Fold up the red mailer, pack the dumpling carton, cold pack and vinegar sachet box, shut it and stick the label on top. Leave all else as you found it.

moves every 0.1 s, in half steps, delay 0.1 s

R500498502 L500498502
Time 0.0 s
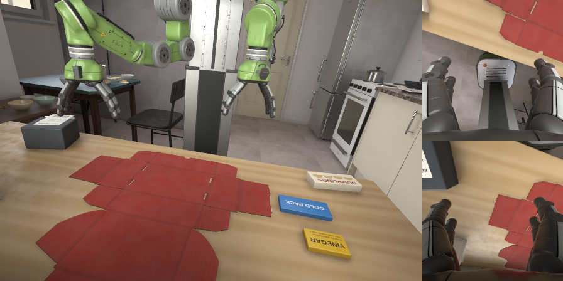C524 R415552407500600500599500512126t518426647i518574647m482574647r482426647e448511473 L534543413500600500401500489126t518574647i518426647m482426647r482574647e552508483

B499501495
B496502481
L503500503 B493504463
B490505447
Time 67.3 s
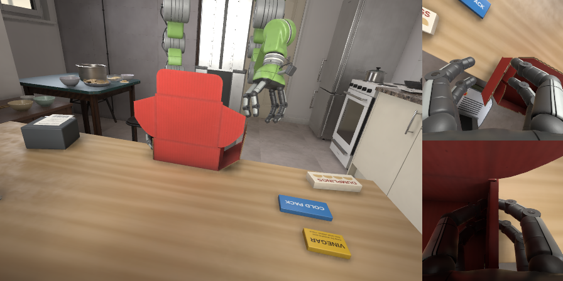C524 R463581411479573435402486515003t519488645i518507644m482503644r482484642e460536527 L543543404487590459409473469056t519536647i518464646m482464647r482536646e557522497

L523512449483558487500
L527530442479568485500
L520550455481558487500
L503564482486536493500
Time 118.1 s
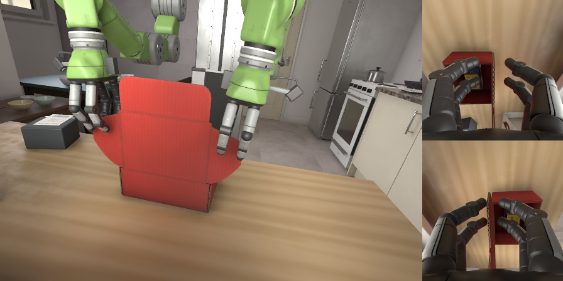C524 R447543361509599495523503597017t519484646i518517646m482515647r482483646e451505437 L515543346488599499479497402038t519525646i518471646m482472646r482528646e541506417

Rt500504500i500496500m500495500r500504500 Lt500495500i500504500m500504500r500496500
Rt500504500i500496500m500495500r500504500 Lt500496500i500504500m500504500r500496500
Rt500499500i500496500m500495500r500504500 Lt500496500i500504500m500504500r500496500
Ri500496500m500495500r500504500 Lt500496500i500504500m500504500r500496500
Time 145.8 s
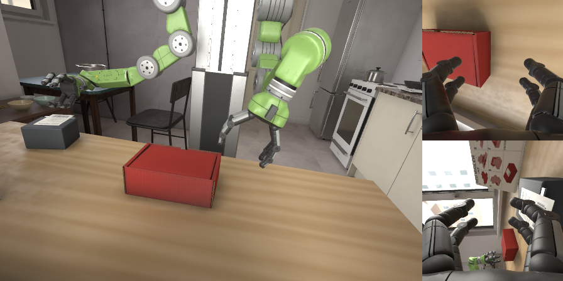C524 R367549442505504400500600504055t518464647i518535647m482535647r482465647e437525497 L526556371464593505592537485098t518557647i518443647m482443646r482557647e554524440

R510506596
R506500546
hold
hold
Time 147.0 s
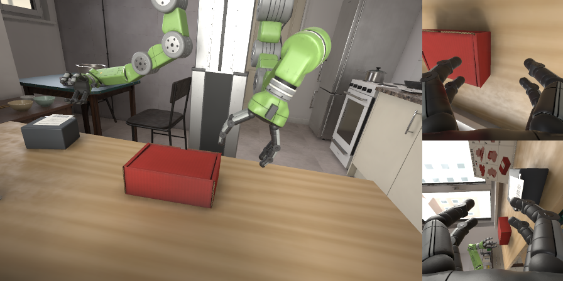C524 R368551461510506401499600506055t518464647i518535647m482535647r482465647e432522502 L526556371464593505592537485098t518557647i518443647m482443646r482557647e554524440

R502528492500498500500t500504500i500496500m500496500r500504500e496522498
R501560482t500505500i500495500m500495500r500505500
R501574472t500505500i500495500m500495500r500505500
R501562470t500506500i500495500m500495500r500506500 L502498500
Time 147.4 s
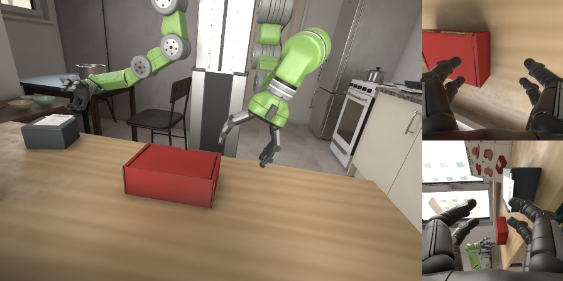C524 R369559458511506401499600506048t518468647i518532647m482532647r482468647e431526502 L526556371464593505592537485098t518557647i518443647m482443646r482557647e554525440

R504548464t500506500i500495500m500494500r500506500
R506530460t500506500i500494500m500494500r500506500
R508514458t500506500i500494500m500494500r500506500
R508506460t500506500i500494500m500494500r500506500
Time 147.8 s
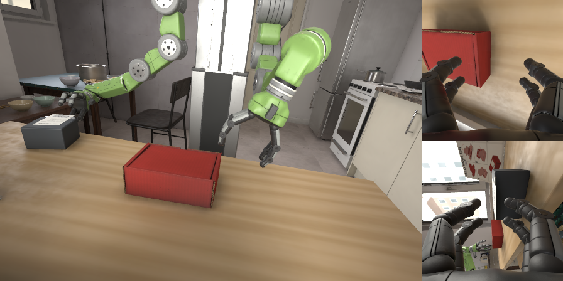C524 R369568450511505401499600505035t518475647i518526647m482526647r482475647e429529500 L526556371464593505592537485098t518557647i518443647m482443646r482557647e554524440

R506500464t500506500i500494500m500494500r500506500
R505500470t500506500i500494500m500494500r500506500
R503498484t500506500i500494500m500494500r500506500
Rt500506500i500494500m500494500r500506500
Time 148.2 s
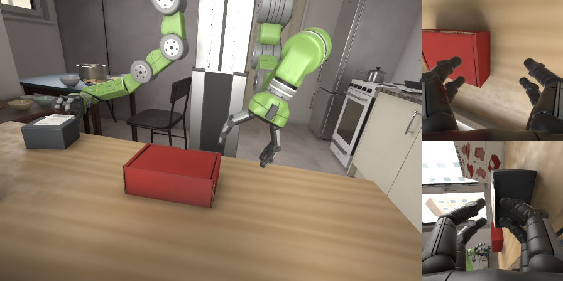C524 R370568443511506401499600506020t518483647i518519647m482519647r482482647e431530498 L527556371464593505592537485098t518557647i518443647m482443646r482557647e554525440

Rt500506500i500494500m500494500r500506500
Rt500506500i500494500m500494500r500506500
Rt500506500i500494500m500494500r500506500
Rt500506500i500494500m500494500r500506500
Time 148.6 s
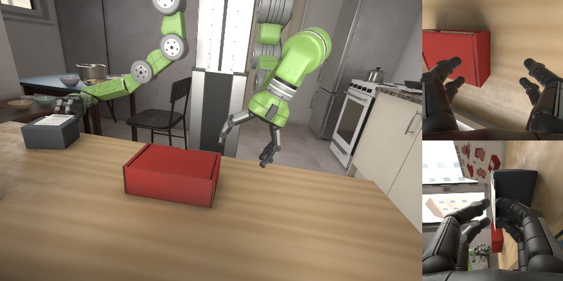C524 R370568443511506401499600506005t518491647i518512647m482512647r482489647e432530497 L527556371464593505592537485098t518557647i518443647m482443646r482557647e554525440

Ri500494500m500494500r500506500
Rt500502499i500497499m500497499r500503499
Rt500512493i500482490m500483490r500517490
R502496500t500523486i500468479m500468479r500531479
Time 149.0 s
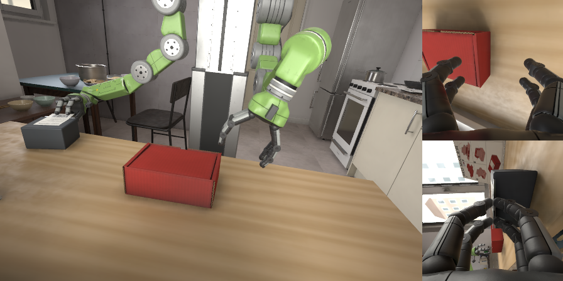C524 R370568443511506401499600506000t518494647i518508647m482507647r482494647e432530497 L526556371464593505592537485098t518557647i518443647m482443646r482557647e554525440

R502486504t500529480i500460470m500461470r500539470
R500474510
R501464520i500462471r500537472
R499456524m500462472
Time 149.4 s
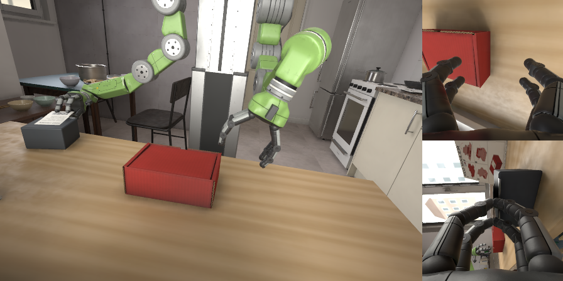C524 R370565444511506401499600506000t518497645i518506646m482505645r482496645e433530497 L526556371464593505592537485098t518557647i518443647m482443646r482557647e554525440

R499450526
R499446524
R499442522
R501442518
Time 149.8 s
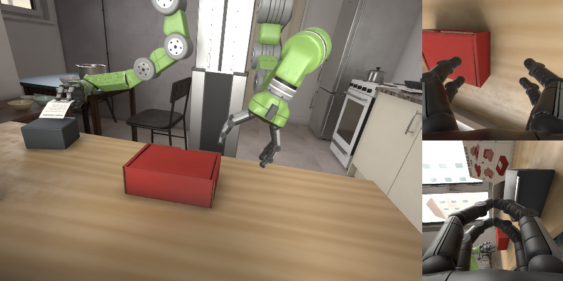C524 R369555449510506401499600506000t518497645i518506646m482505645r482496645e435527498 L526556371464593505592537485098t518557647i518443647m482443646r482557647e554525440

R501460512
hold
hold
hold
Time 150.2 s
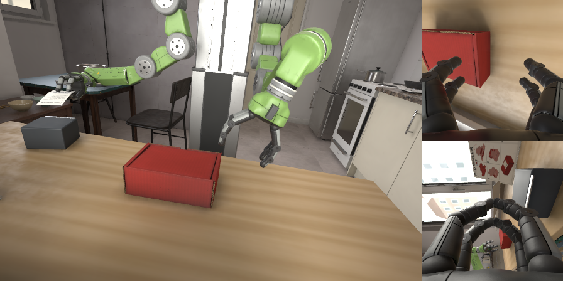C524 R369549450511506401499600506000t518497645i518506646m482505645r482496645e436525499 L527556371464593505592537485098t518557647i518443647m482443646r482557647e554525440

hold
R510496451498498500500
R519494399496496500500
R532494372496494500500
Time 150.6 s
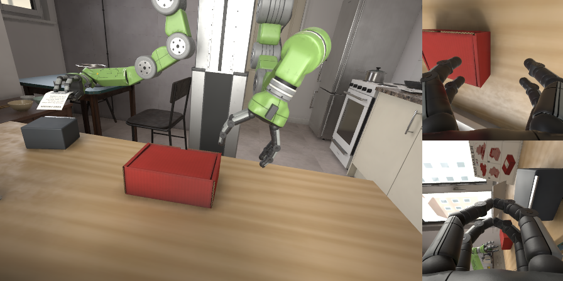C524 R370548444512505401499600505000t518497645i518506646m482505645r482496645e436526498 L526556371464593505592537485098t518557647i518443647m482443646r482557647e554525440

R538494374496496500500
R546496380496498500500
R553496383
R563496387498500500500
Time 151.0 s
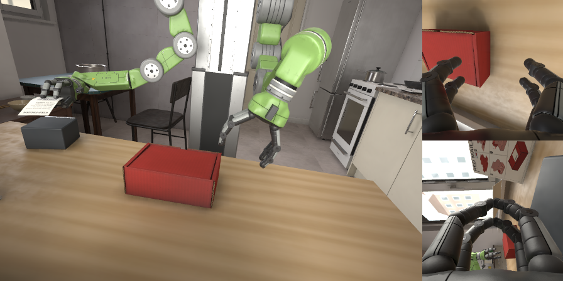C524 R378548418515503401499600503000t518497645i518506646m482505645r482496645e442527492 L526556371464593505592537485098t518557647i518443647m482443646r482557647e554525440

R571498393
R581498398498502500500
R588498404
R596500411498502500500
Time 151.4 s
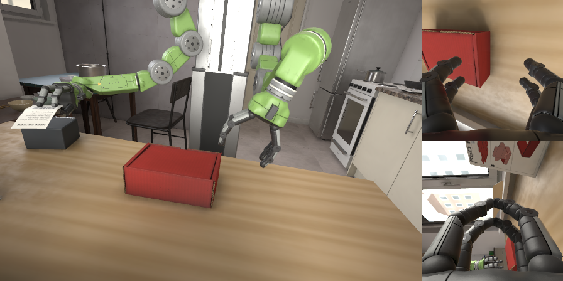C524 R393547396515502401499600502000t518497645i518506646m482505645r482496645e450529490 L527556371464593505592537485098t518557647i518443647m482443646r482557647e554525440

R600500417498500500500
R604500421498500500500 L500498502
R607498425
R609500429498502500500
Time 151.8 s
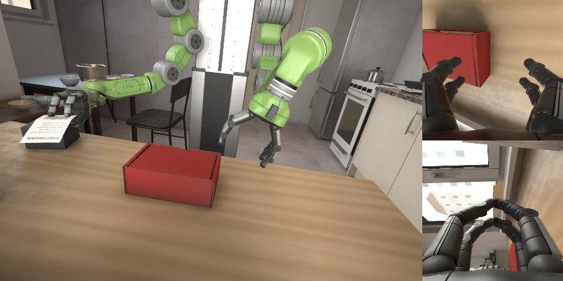C524 R413547378515501401499600501000t518497645i518506646m482505645r482496645e457529492 L527556371464593505592537485098t518557647i518443647m482443646r482557647e554524440

R611500435498504500500
R612500445498506500500
R612498455498508500500
R613500467498510500500
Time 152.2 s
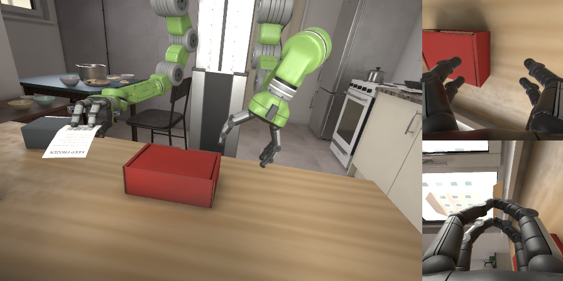C524 R435547365512500401500600500000t518497645i518506646m482505645r482496645e459530495 L527556371464593505592537485098t518557647i518443647m482443646r482557647e554524440

R609498477498510500500
R596500492500508500500
R582500502500506500500
R575502511500506500500
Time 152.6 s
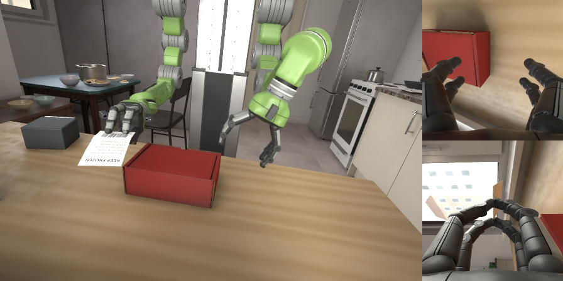C524 R456547361505499400500600499000t518497645i518506646m482505645r482496645e459534499 L527556371464593505592537485098t518557647i518443647m482443646r482557647e554524440

R577502520502508500500
R580500534504508500500
R575502555508512500500
R567504571514514499500
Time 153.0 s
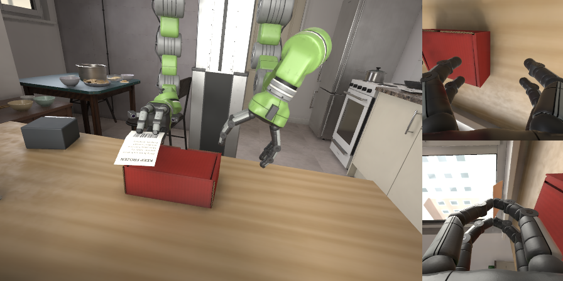C524 R471548366499501400500600501000t518497645i518506646m482505645r482496645e457544503 L527556371464593505592537485098t518557647i518443647m482443646r482557647e554524440

R556504589520516499500
R541504602522518497500
R522506579516514497500
R508504536508506500500
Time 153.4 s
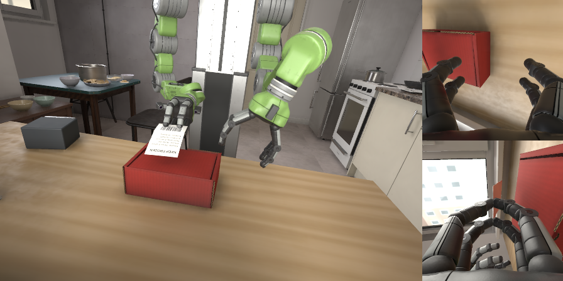C524 R482548384487514402502599514000t518497645i518506646m482505645r482496645e449542510 L527556371464593505592537485098t518557647i518443647m482443646r482557647e554524440

hold
hold
hold
hold
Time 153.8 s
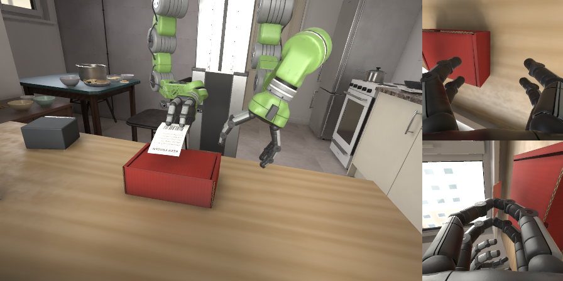C524 R482549386486516402502599516000t518497645i518506646m482505645r482496645e447542511 L527556371464593505592537485098t518557647i518443647m482443646r482557647e554524440

R498498504
hold
R498500502
hold
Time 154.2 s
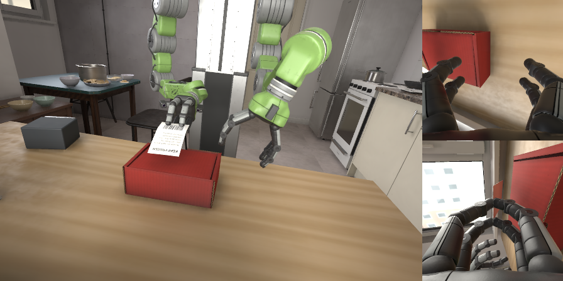C524 R482549386486516402502599516000t518497645i518506646m482505645r482496645e447541511 L527556371464593505592537485098t518557647i518443647m482443646r482557647e554524440

hold
hold
R500514502500502500500 L498526502
R500528502 L494554502
R502534502 L494564500
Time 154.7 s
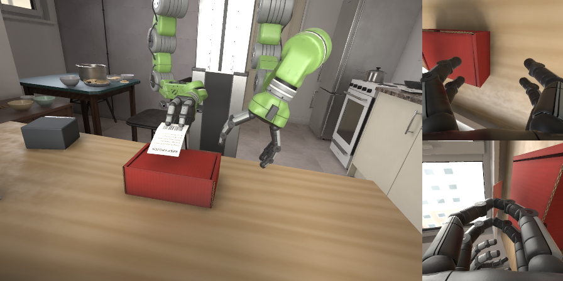C524 R482550386486516402502599516000t518497645i518506646m482505645r482496645e447542511 L527558371464593505592537485098t518557647i518443647m482443646r482557647e554526440

R500530502504500500500 L496554500
R500524504520502497500 L498542500
R498518506540502494500 L498532502
R500512506554500491500 L500516502
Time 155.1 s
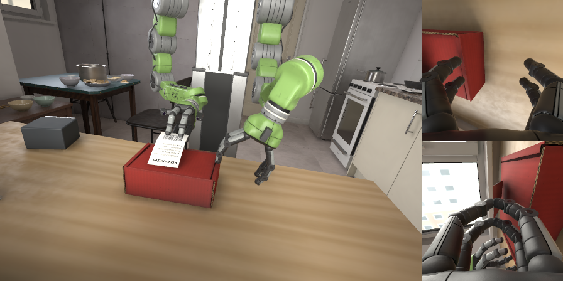C524 R481557386485521404503598521000t518497645i518506646m482505645r482496645e447542510 L526570371464593506592537485098t518557647i518443647m482443646r482557647e553531442

R502510504558500489500 L500508504
R502510498560500491500 Lm500502501
R502508494560498491500i500461470m500463472 Li500503501
R500506494556498491500e543482426 Lm500503501e498504502
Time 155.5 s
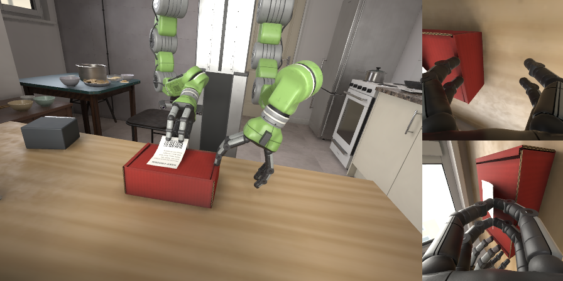C524 R482561387487557419509582556000t518497645i518506646m482505645r482496645e453541504 L525571371462593505591538485101t518557647i518441646m482441646r482557647e554532442

R500502494548500492500
R500500498532500495500 Li500504502m500504501
L500506504
hold
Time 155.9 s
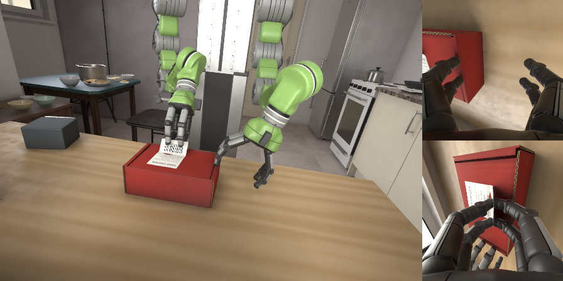C524 R482562386491580441512560579000t518497645i518506646m482505645r482496645e460538491 L525571371462592505591538485100t518557647i518441646m482441646r482557647e554532442

Li500505501m500504501
R500500502502500500500t500521487i500469479m500470481r500529481
R500502496516500499500t500507497i500488495m500489495r500511495 Lm500505501
R498502492532500497500t500499500i500500501m500501500r500499500 Li500505501
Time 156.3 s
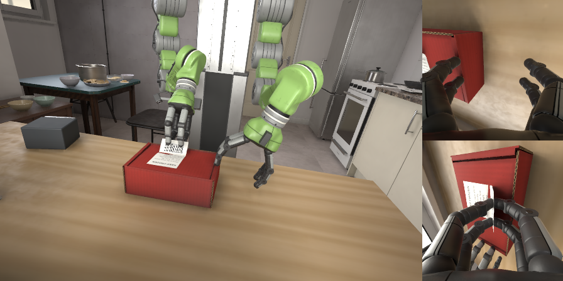C524 R482562386491581443512558580000t518497645i518506646m482505646r482495645e460537490 L525571371462592505591538485100t518557647i518441646m482441646r482557647e554532442

R497502486546500494500t500499500i500501500
R495506480554500491500t500498500i500502500m500501500r500499500
R495506476558500491500t500498500i500502499m500501499r500498500 Li500505501m500504501
R495506478560500491500t500494500i500505500m500504499r500494500
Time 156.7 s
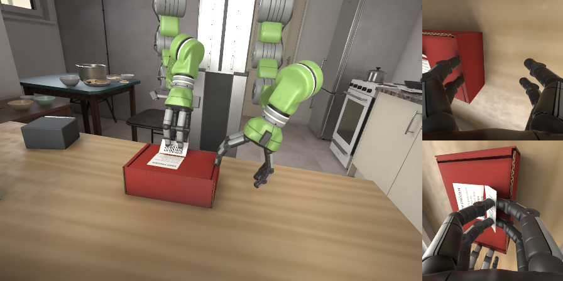C524 R482563385495594467514533593000t518494646i518509646m482509647r482494646e465532474 L525571371462592505591538485100t518558647i518442646m482443646r482557647e554532442

R495506484554500491500t500486500i500512500m500511499r500486500
R498508490546502494500t500481500i500518500m500518499r500479500
R498508498534502496500t500481500i500524499m500523499r500479500
R498504504520500497500t500483500i500528498m500518500r500482500
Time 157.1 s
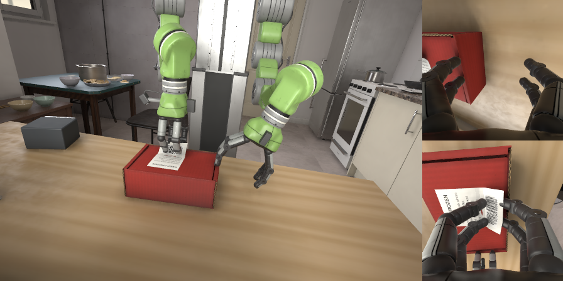C524 R481564383501600505515495599023t518481646i518520646m482519646r482481646e467520453 L525571371462592505591538485100t518557647i518442646m482443646r482557647e554532442

R498502510510500498500t500486501i500526498m500510501r500486501 Li500506501
R499504512504500500500t500486502i500524499m500503501r500486502
R498504510t500492501i500505501r500492501
R498506508t500497501m500498500r500498501 Lm500506502
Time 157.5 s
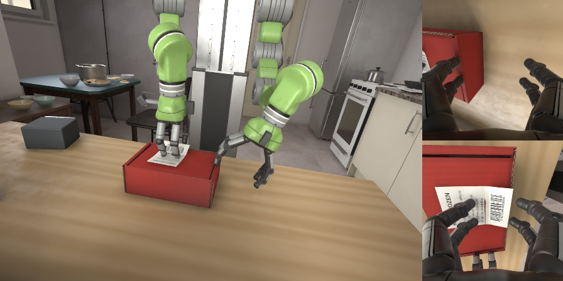C524 R482564384503599514515486598066t518465646i518547644m482537646r482465646e467516450 L525571371462592505591538485100t518557647i518442646m482441647r482557647e554532442

R498506508t500507500i500485501m500490499r500510499
R498506510t500516497i500475498m500479495r500523495 Lm500506501
R498506510t500524494i500466493m500470491r500533490
R500502510t500494501i500501501m500509502r500491502 Li500507502
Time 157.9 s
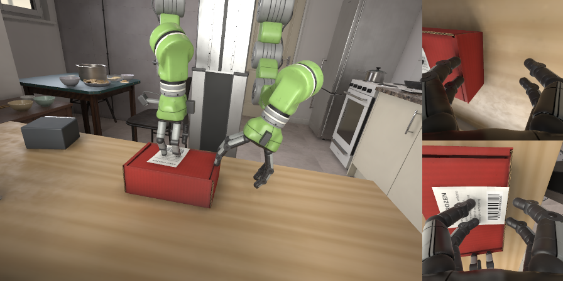C524 R482564385502599514515486598049t518470646i518535645m482527645r482473645e467516451 L525571371462592505591538485099t518557647i518442646m482441647r482557647e554532442

R500498508 Lm500506501
R500498510r500478505 Lm500506501
R501500516t500492501
R501502522502500500500t500495501m500503500r500494501 Lm500507501
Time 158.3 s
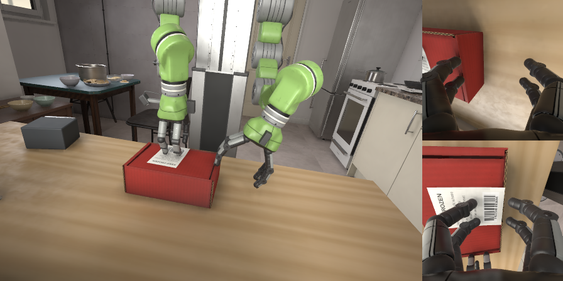C524 R482564387502599514515486598050t518467646i518534646m482533647r482468646e467517452 L525571371462592505591538485099t518557647i518442647m482442647r482557647e554532442

R503502526504500500500r500496500 Li500507501
R503502528r500498500
R503504528504500500500
R503504528504500500500r500501500
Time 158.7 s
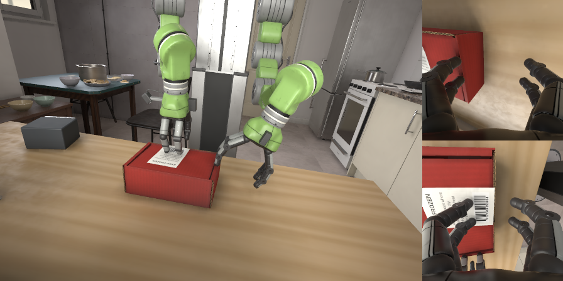C524 R483564391502599515515485598058t518462647i518536646m482536647r482462647e466517456 L525571371462592505591539485099t518557647i518442647m482442647r482557647e554532442

R503502528504500500500t500501500
R501504528504500500500t500502500r500503500 Lm500507500
R501504518504500500500
Rr500504500
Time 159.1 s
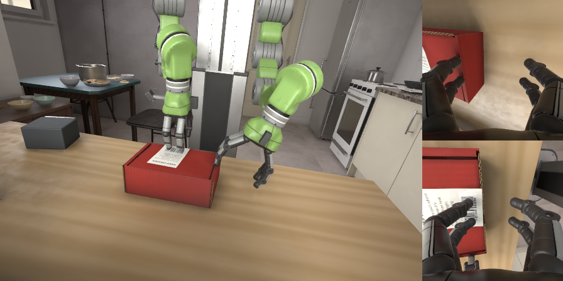C524 R483563396503599516515484598057t518462647i518536646m482536647r482462646e466517460 L525571371462592505591539485099t518557647i518442647m482442647r482557647e554532442

Rt500502499 Lm500506501
Rt500503499
R500504502t500500499i500502500m500502499r500499500 Lt500502500i500504501m500504501r500502500
R497504486t500498500m500502500r500499501 Lm500503501
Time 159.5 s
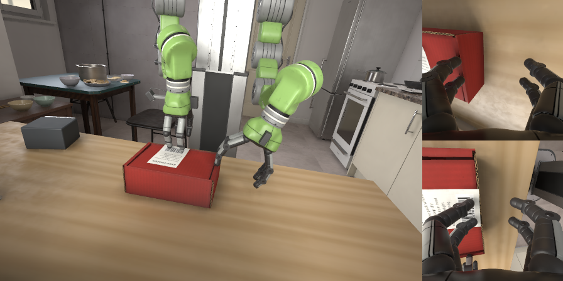C524 R483563397503599517515483597055t518464646i518536646m482536647r482464646e466517460 L525571371462592505591538485099t518558647i518442647m482443646r482557647e554532442

R495504468500500500500i500502500m500502500r500498501e503490470 Li500504501r500502500
R492502456r500496501e502484462 Li500504501
R492502454498502502500r500495501e502482462 Li500504501
R492502454t500499501r500494501e502486462 Li500504501m500503502
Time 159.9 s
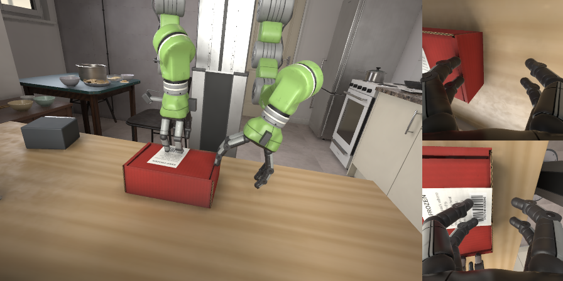C524 R483564390503599517515483597058t518463646i518538646m482538647r482465646e466515455 L525571371462592505591538485102t518559647i518441647m482442646r482559647e554532442

R492502456r500494501e502488462 Li500504501
R492502456496500500500t500498501r500493501
R492502454t500497501 Li500503501
R492502454t500496500r500493500
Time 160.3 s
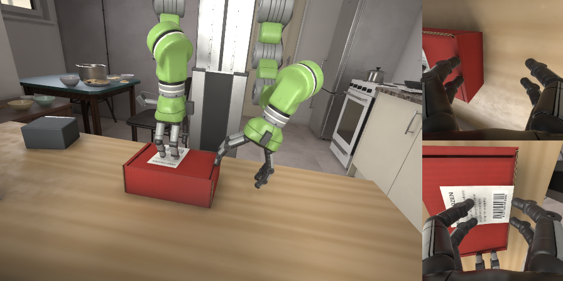C524 R481563381502599515516485598058t518464647i518538646m482538647r482465647e467512447 L526571371462592505591538485102t518559647i518441647m482441647r482559647e554533442

R492500458496502500500r500493500 Lm500504500
R493480478492502500500t500496500r500493500 Lm500504500
R494458498488502503500 L500504504
R483440515482500503500t500501500r500500501 L500488504
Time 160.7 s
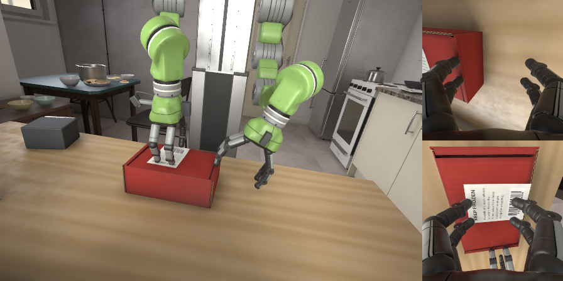C524 R480561374502599512517488598061t518460647i518538646m482538647r482458647e467510442 L525571370462592505591538485103t518559647i518440647m482440647r482559647e554533442

R465436528478500505500r500504500 L504468504
R432448539478500505500 L510450506500502496500m500502501
R406462546478500503500 L523440511i500498500m500498500
R392472549480500503500 L539444518i500497499m500497499
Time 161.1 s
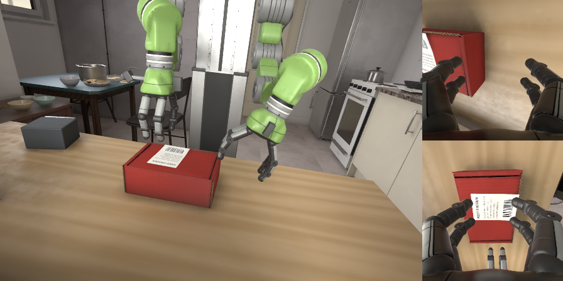C524 R471550379499600497517503598060t518461647i518538646m482538647r482461647e464511452 L527564371463593505592537484100t518559647i518444647m482444647r482559647e554530441

R390472551480500505500r500501500 L555450525
R390474551480500505500 L566456531500502500500
R396476547482500505500 L566460531m500499500
R433484531488500505500 L543474520
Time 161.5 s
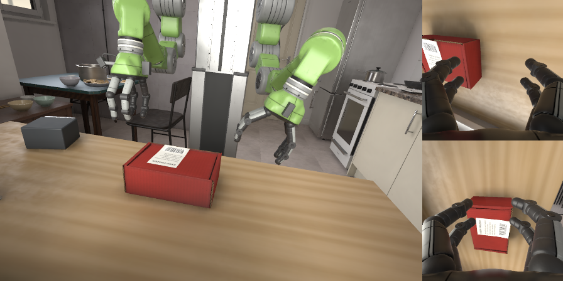C524 R448544389498598481517519597060t518461647i518538646m482538647r482462647e457515468 L539554376463593505592537484102t518559647i518441647m482441646r482559647e557523445

R473494513 L516490507
hold
hold
L500500502
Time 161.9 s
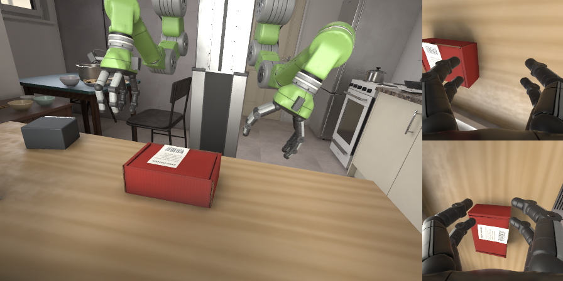C524 R442543391496597478516522596060t518461647i518538646m482538647r482462647e455516473 L542552377464593505592537484103t518559647i518441647m482440647r482559647e558518447

hold
R524504507506500500500
R569516513514500497500
R603526517522500497500
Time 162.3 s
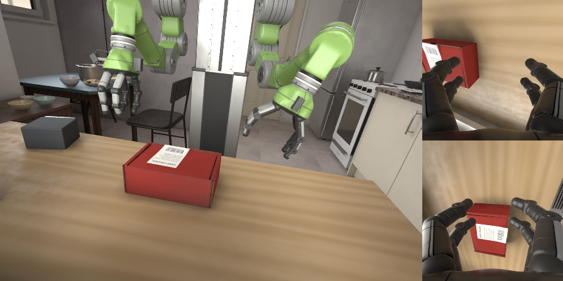C524 R446543392496598481517520597060t518462647i518538646m482538647r482462647e456516473 L542552378464593505592537484103t518559647i518441647m482440647r482559647e558518447

R615528519524500495500
R613528519524500495500
R611530521522500495500e527482481 L500498502
R595536518520500495500e523484483 Le500500500
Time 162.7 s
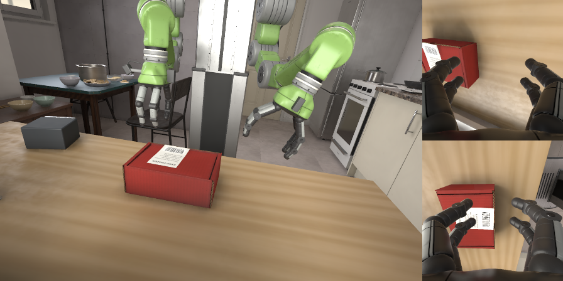C524 R469550396499600497517503598060t518462647i518538646m482538647r482462647e461513470 L542552378464593505592537484103t518559647i518441647m482440647r482559647e558518447

R571544511514500495500e517500485
R542552506e512518491
R522552501
R510542500
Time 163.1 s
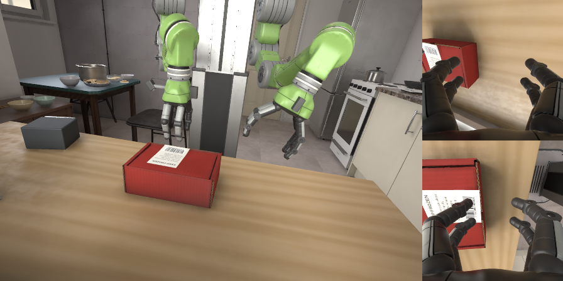C524 R482559398500600506517494598060t518462647i518538646m482538647r482462647e465513467 L542552378464593505592537484103t518559647i518441647m482440647r482559647e558518447

R502532500
R500524502
R498520502
R498522504
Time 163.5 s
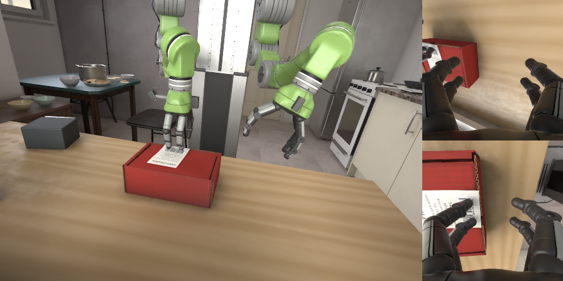C524 R483565397501600504517495598060t518462647i518538646m482538647r482463646e465517468 L542552378464593505592537484103t518559647i518441647m482440647r482559647e558518447

Rr500498501
hold
R498520506r500497502
Rr500496502
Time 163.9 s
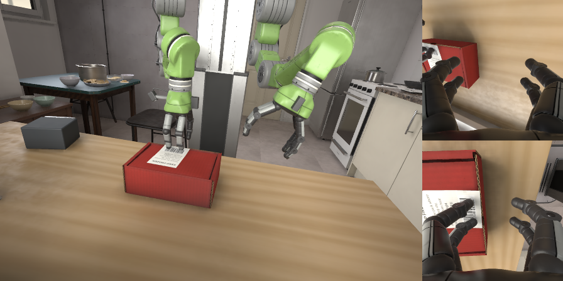C524 R483565397501600502517497598059t518463646i518538646m482538647r482464645e465518468 L542552378464593505592537484103t518559647i518441647m482440647r482559647e558518447

Rr500495502
hold
R500504508t500495501i500503500m500503500r500491502
R500480508t500494501r500489503
R494452506i500503500r500490502
R486428503502500500500t500499500r500497500
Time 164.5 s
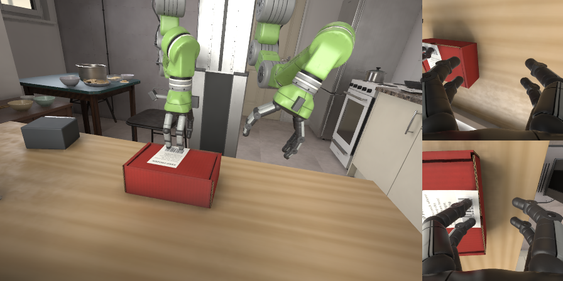C524 R483564397501600504517496598065t518459647i518539646m482540647r482458647e465517468 L542552378464593505592537484103t518559647i518441647m482440647r482559647e558518447

R460430502494500500500t500501500r500503499
R420444496486500503500r500504499
R387460489480500505500r500503499
R375466484476500505500
